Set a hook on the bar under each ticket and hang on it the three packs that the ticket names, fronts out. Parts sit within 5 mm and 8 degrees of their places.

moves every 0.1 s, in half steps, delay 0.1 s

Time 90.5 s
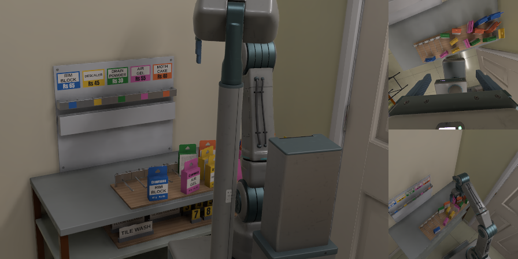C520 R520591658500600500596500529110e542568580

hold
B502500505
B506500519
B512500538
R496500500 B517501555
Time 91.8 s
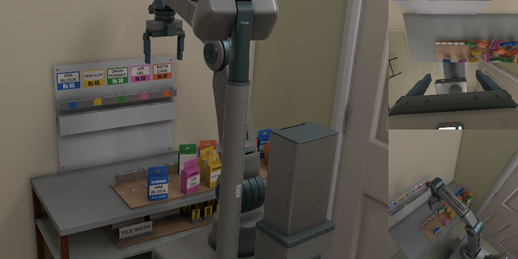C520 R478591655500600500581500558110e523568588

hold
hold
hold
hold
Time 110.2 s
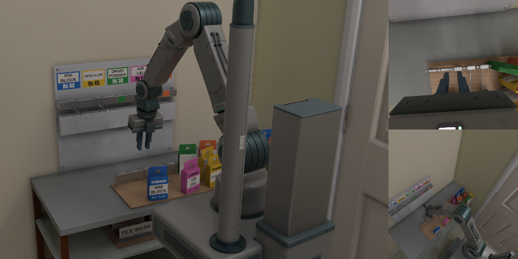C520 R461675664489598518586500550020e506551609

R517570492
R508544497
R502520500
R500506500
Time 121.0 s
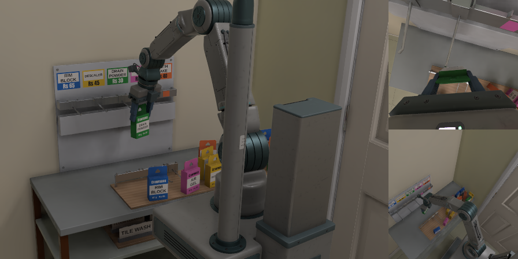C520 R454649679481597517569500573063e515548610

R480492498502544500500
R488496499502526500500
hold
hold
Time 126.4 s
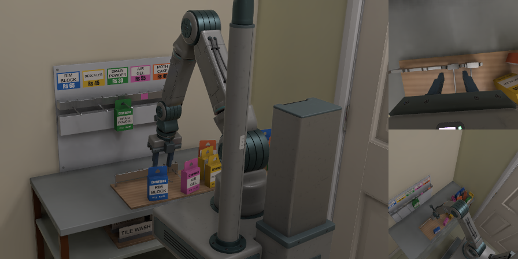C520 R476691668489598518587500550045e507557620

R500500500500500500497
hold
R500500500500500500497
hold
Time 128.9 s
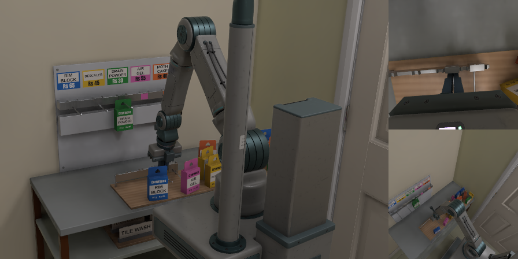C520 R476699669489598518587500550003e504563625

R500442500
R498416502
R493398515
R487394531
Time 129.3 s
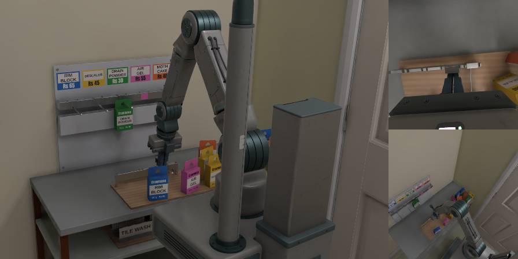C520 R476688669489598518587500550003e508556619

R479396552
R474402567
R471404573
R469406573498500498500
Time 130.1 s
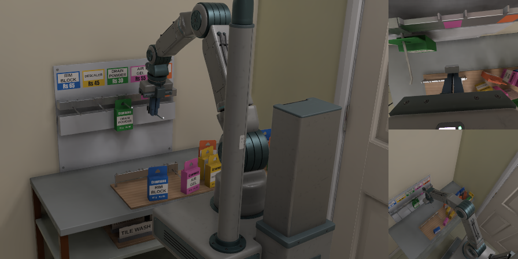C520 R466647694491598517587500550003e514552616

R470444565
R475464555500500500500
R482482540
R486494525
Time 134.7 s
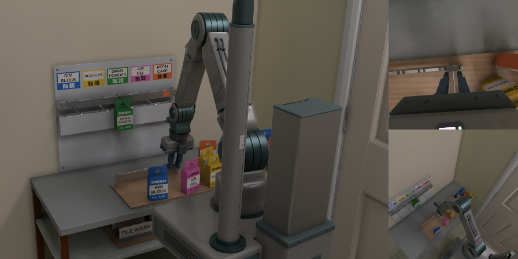C520 R487695675489598518587500550020e514560627

R500514500500500500480
hold
hold
hold
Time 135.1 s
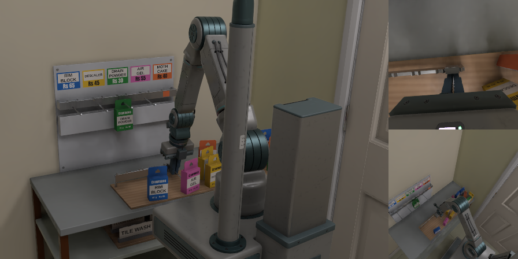C520 R487699675489598518587500550003e512563629

R500498498
R500488498
R500470498
R502440500
R500416502
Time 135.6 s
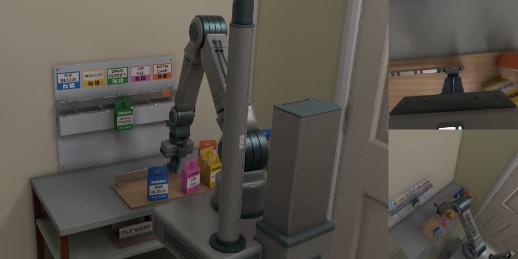C520 R487697675489598518587500550003e513561628

R498400516
R495394535
R494396557
R491402573498500500500
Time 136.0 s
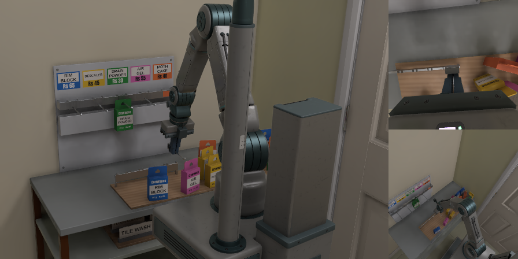C520 R486677678489598518587500550003e519552618

R488406584
R488408586498500498500
R490406583
R490406583
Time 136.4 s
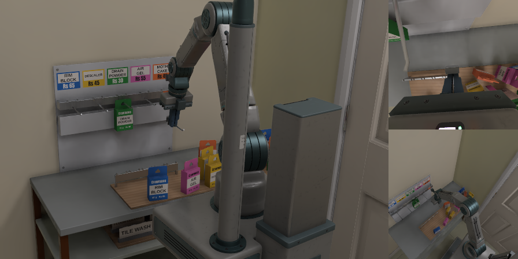C520 R484657695490598517587501550003e521551617

R488412582500500500500
R484422580
R483442574
R482460564500500500500
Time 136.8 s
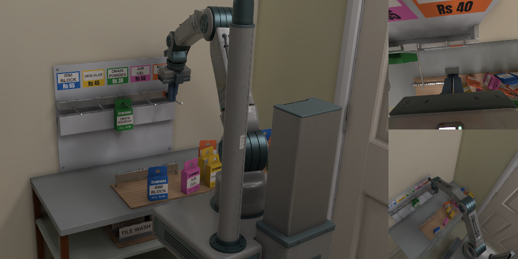C520 R482639711490598516587500550003e520556624

R484480546
R487494527
R493500513
hold
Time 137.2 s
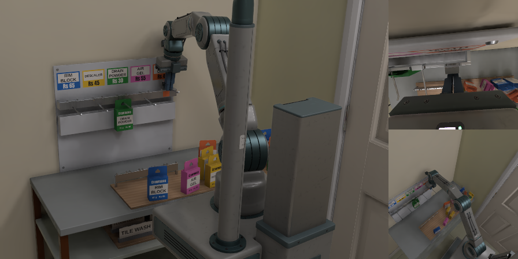C520 R478634721490598515587500550003e517563631

hold
hold
R500510500
R500520502
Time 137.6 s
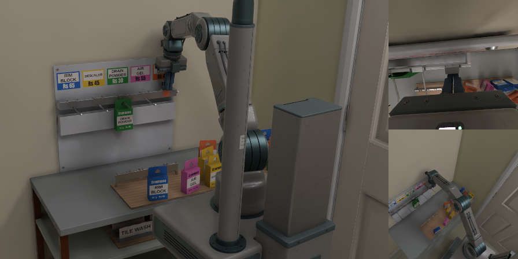C520 R478634722490598516587500550003e517564632

R500530504
R500532504
R500532500
R500526500
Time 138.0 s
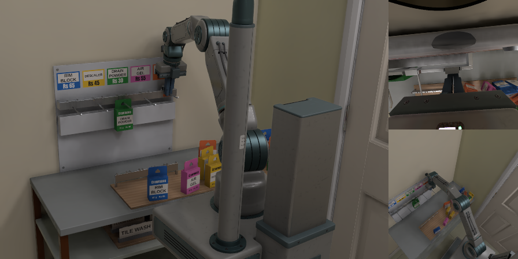C520 R478640723490598516587500550003e516565633

R500516500
hold
hold
R500500500500500500517
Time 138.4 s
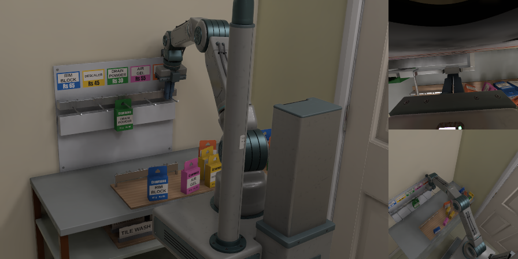C520 R478643723490598516587500550003e516566633

R500498500500498500500
R503490494500492500500
R507476487500482500500
R516460474500462500500
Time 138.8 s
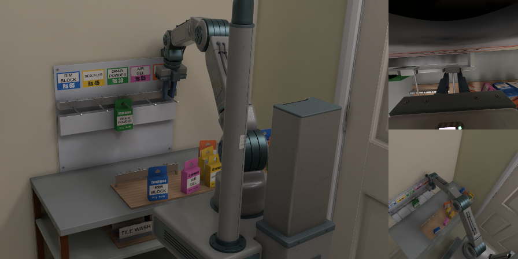C520 R479641722490598516585500553020e517565633

R525452463500442500540
R538466458500422502540
R544490457500408502525
R549520463500402502500
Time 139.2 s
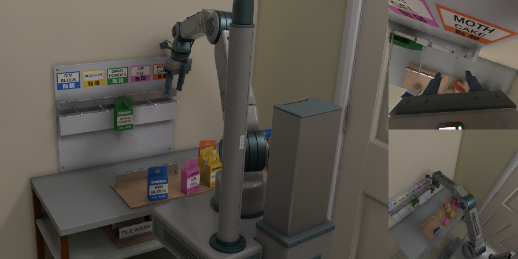C520 R485634714483598510552500585073e525559629

R549540467500402502500
R551554469500402504500
R551558471498402504500
R553558471498402504500
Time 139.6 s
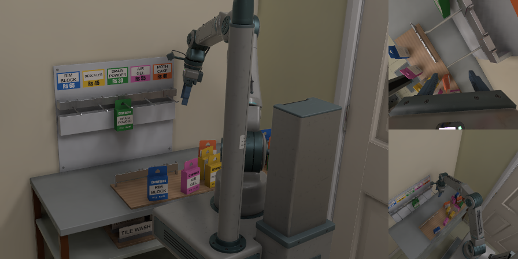C520 R495642708479598497485500599075e536559630

R554558473498402502500e549532527
R553558471498402502500
R554560473498402502500
R552560475498402502500
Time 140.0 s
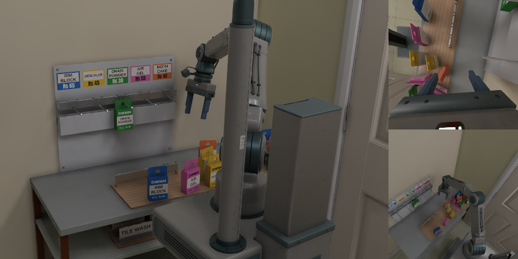C520 R506654702485597482424500565075e546565635

R548560477498404502500
R540558482498412500500
R531552487498424500500
R519538492498444500500
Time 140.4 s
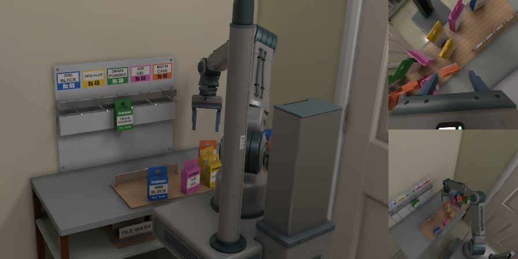C520 R516667698499597475400500505075e552571640

R510524497500466500500
R504510500500484500500
R500504498
hold
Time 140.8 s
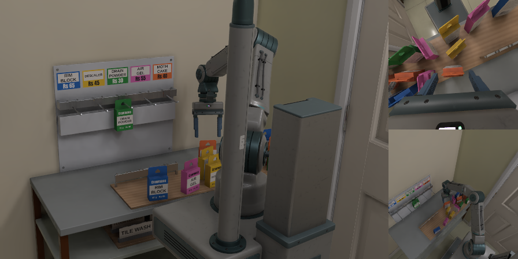C520 R517671697504597475402499482075e553574642

hold
R500516502
R502538502
R502564502
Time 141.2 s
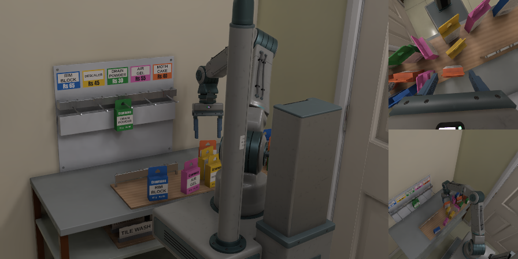C520 R518674697504597475402499483075e553575642

R500574500500500500497
R498564500
R498542500502500500497
R500520500
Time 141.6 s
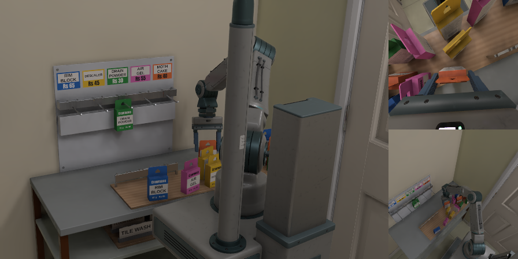C520 R518687697504597475402499483069e552582647

R500506500500500500497
hold
R500500500500500500497
hold
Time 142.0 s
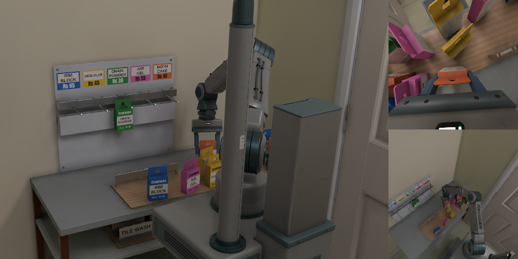C520 R518689697504597475401500483064e552583648

R500500500500500500497
R500500500
R500498500
R500484500
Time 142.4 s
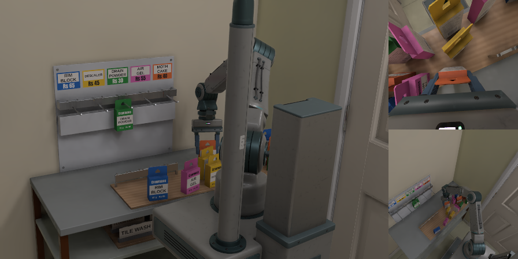C520 R518689697504597475401500483062e552583648

R498470500500506500500
R490456499500528500500
R480450500500554500500
R468450501500580500500
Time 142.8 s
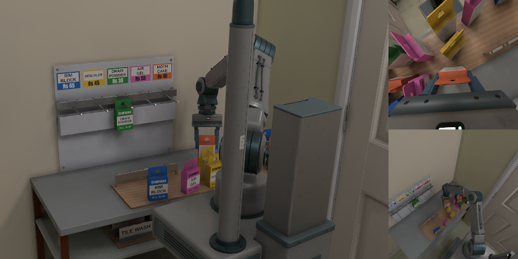C520 R516682697501597475400500496062e552580646

R462454502500596500500
R458456504500602500500
R460456506500604500500
R461456508500606500500
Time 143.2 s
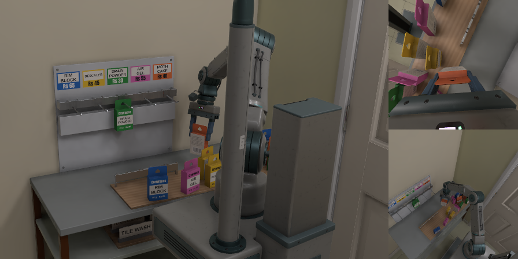C520 R508672698484597480420499560062e550572641

R463456508498606500500
R463454508498604500500
R465456508500604500500
R467456509500604500500
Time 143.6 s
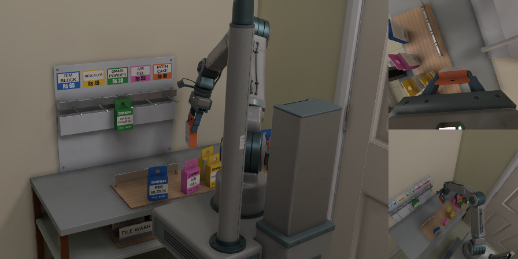C520 R501663700474597495483500599062e545562633

R467456509500604500500
R469456509500602500500
R471458507500598500500
R476464504500584500500
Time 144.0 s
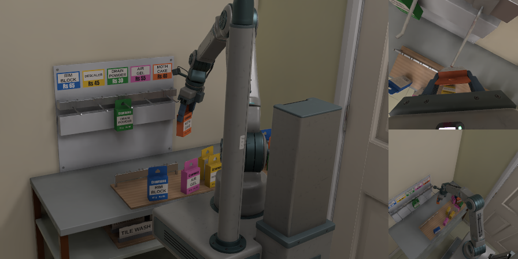C520 R494654701478597514554500584062e534553623

R482472504500568500500
R488480503500546500500
R492486503500528500500
R496494502500514500500
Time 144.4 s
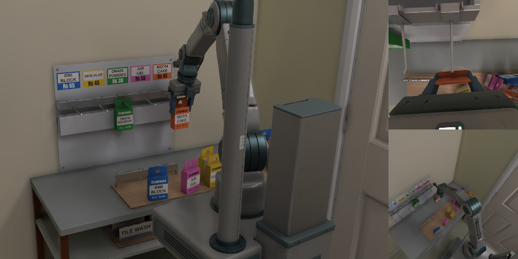C520 R490649702486597522584500554062e525550616

R500498500
hold
hold
R495504509
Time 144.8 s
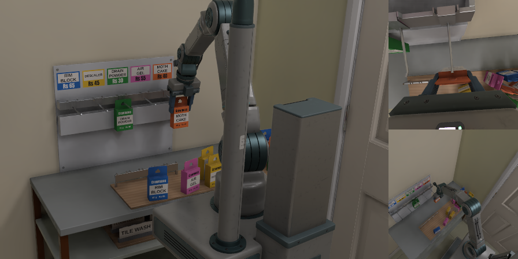C520 R490648702487597523586500550062e524549615

R488510519
R485514528
R483514532
R479508536
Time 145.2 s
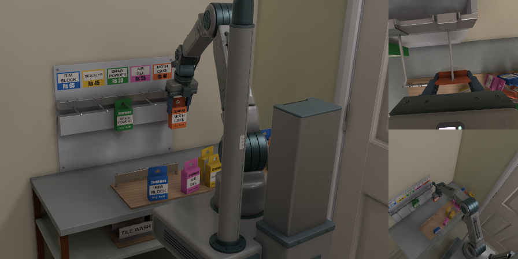C520 R488650706487597522586500550062e522552619

R474506543
R471502549
R471500553
R474498547
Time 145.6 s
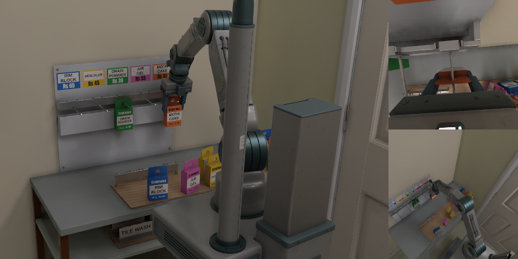C520 R482651715487597522586500550062e519558626

R479500536
R486502523
R491504513
R497502506
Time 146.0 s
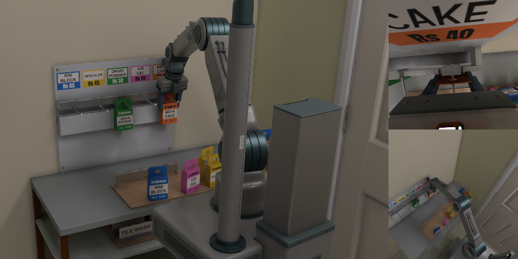C520 R478652722487597522586500550062e516564631

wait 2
R500500500500500500513
R502500498
R507496489
R514492475
R527484451500506500500
